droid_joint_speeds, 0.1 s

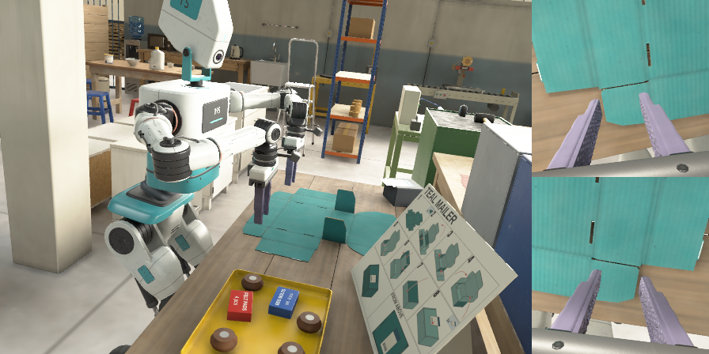R joints 84 53 -78 120 -88 93 -114, 390 -190 62, 1 9 -100, 2 -100 -9, 50. L joints 94 51 -90 121 -86 86 -108, 384 167 61, 2 -9 -100, 1 -100 9, 50. Torso joints 251. Base. Camera 717 -1333 579, -26 91 -32, 95 30 9

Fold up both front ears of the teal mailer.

[-0.18, 0.06, -0.10, 0.08, -0.21, -0.16, 0.01, 0.61, -0.06, 0.06, -0.26, 0.09, -0.21, -0.24, 0.02, 0.61, -0.006, 0.000, 0.000, 0.00]
